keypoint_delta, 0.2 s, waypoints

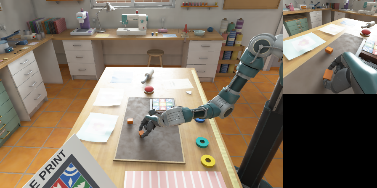R -7 670 692, -53 84 -16, -28 0 96, 15, tips 15 26 125, 15 69 126, 6 43 74, -10 40 66, -22 39 59. Base. Camera 702, -1 54 84, 100 2 0

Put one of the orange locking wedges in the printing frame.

R501500499494500517503500487t500505499i500494499m500500499r500499500l500500499 B500501500
